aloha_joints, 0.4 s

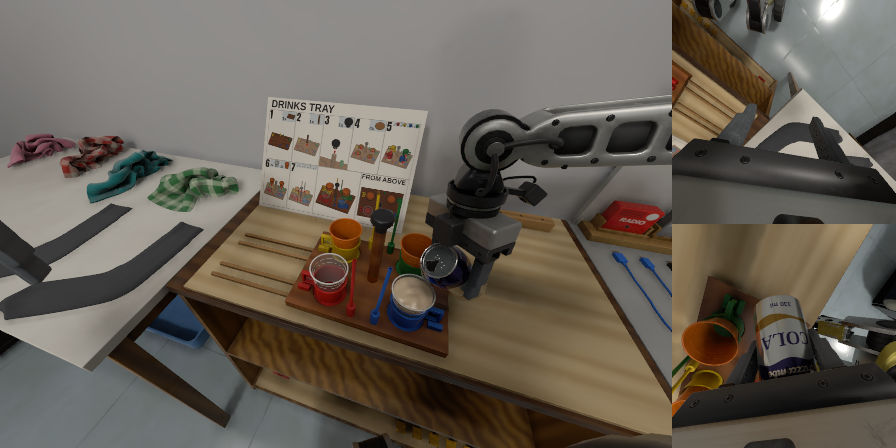R joints 124 63 -126 126 -72 84 137, 311 -254 130, -18 -1 -98, -97 -16 18, 64. L joints 118 71 -95 119 -71 105 -131, 345 300 243, 0 0 -100, 0 100 0, 75. Torso joints 345. Base. Head -13 41. Camera 122 -19 445, 73 -16 -66, -22 -98 0
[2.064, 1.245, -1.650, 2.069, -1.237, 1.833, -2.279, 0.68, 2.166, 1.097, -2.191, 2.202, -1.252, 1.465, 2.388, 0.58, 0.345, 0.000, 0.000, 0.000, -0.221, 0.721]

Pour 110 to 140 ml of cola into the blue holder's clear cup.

[2.064, 1.246, -1.651, 2.070, -1.238, 1.832, -2.279, 0.68, 2.163, 1.124, -2.183, 2.195, -1.232, 1.454, 2.355, 0.52, 0.345, 0.000, 0.000, 0.000, -0.221, 0.720]
